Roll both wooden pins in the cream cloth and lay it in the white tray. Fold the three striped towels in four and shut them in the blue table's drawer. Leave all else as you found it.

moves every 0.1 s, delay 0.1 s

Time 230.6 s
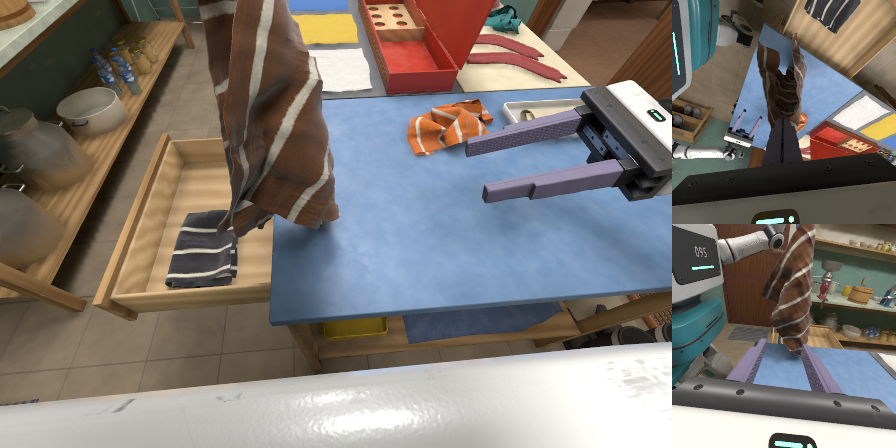C557 R543560309405531499499500600065e639533242 L481508311543587525434512574001e403505281 E495556

L500500500501501500500
hold
L500500500500500500500
hold
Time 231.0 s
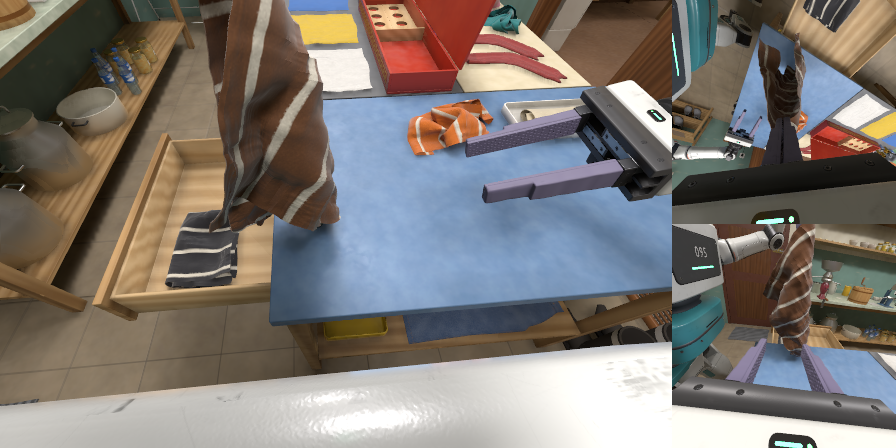C557 R543560309405531499499500600065e639533242 L481508311543587525434511575001e403505281 E495556

hold
hold
hold
hold
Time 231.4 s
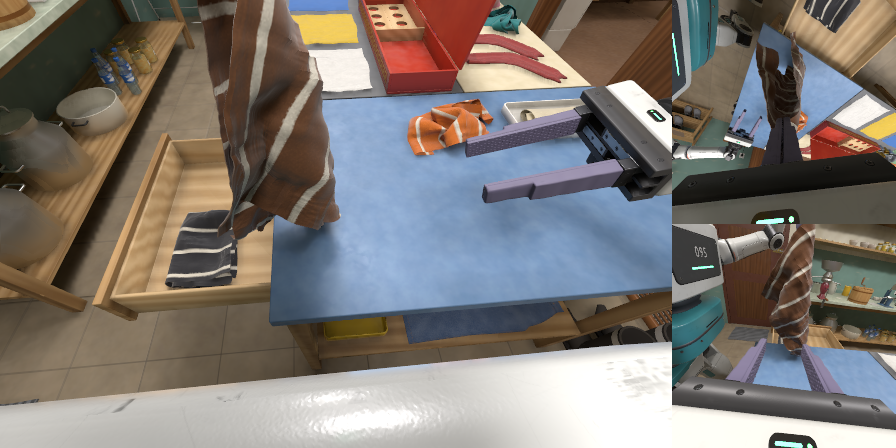C557 R543560309405531499499500600065e639533242 L481508311543587525434511574001e403505281 E495556

hold
hold
hold
hold
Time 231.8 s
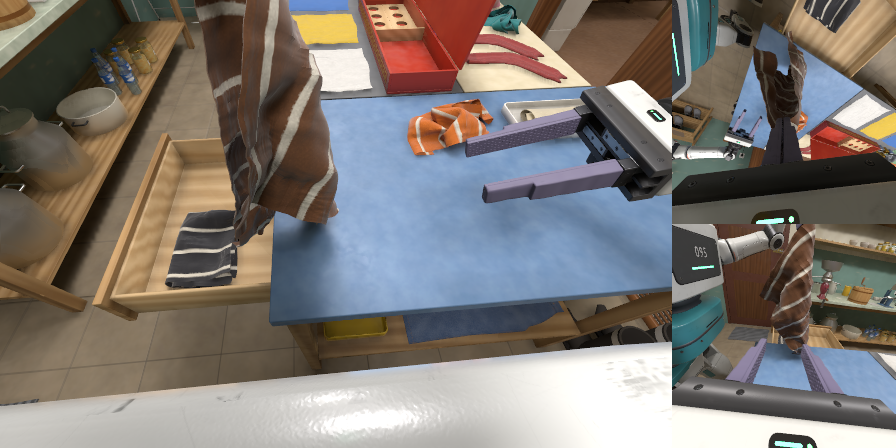C557 R543560309405531499499500600065e639533242 L481508311543587525434511574001e403505281 E495556

hold
hold
hold
hold
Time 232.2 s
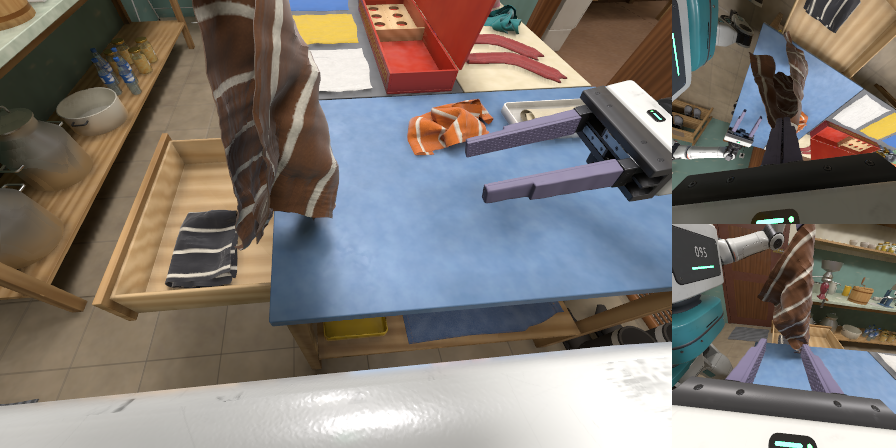C557 R543560309405531499499500600065e639533242 L481508311543587525434511574001e403505281 E495556

hold
hold
hold
hold
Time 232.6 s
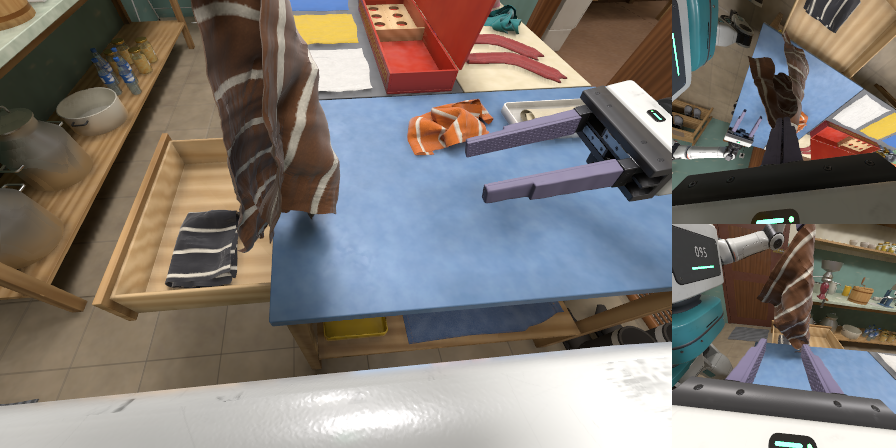C557 R543560309405531499499500600065e639533242 L481508311543587525434511574001e403505281 E495556

hold
hold
hold
hold
hold
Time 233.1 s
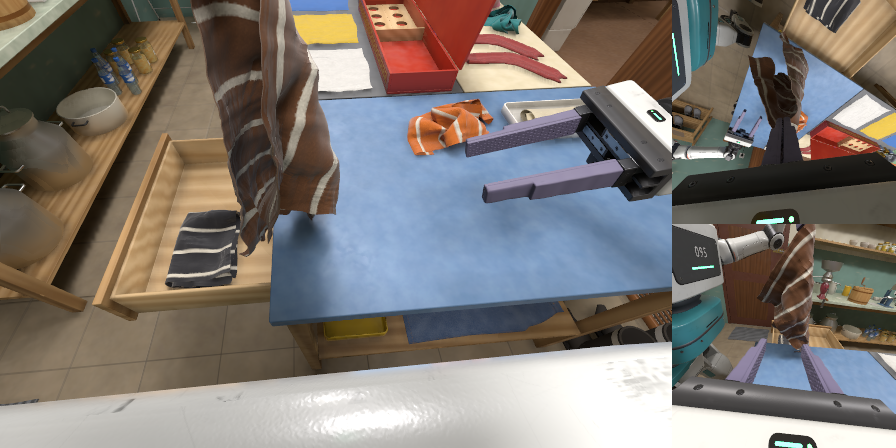C557 R543560309405531499499500600065e639533242 L481508311543587525434511574001e403505281 E495556

hold
hold
hold
hold
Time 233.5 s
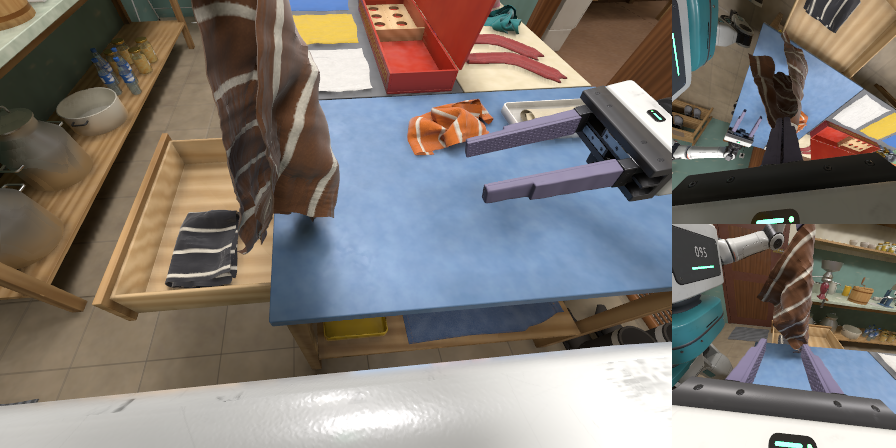C557 R543560309405531499499500600065e639533242 L481508311543587525434511574001e403505281 E495556

hold
hold
hold
hold
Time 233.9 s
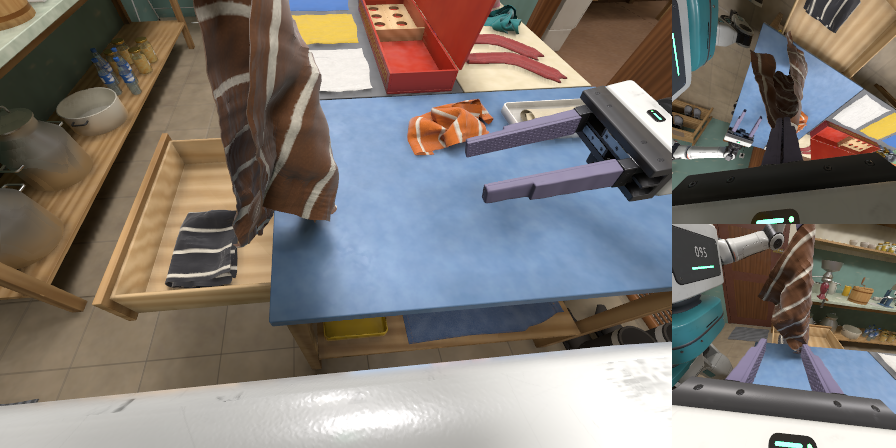C557 R543560309405531499499500600065e639533242 L481508311543587525434511574001e403505281 E495556

hold
hold
hold
hold
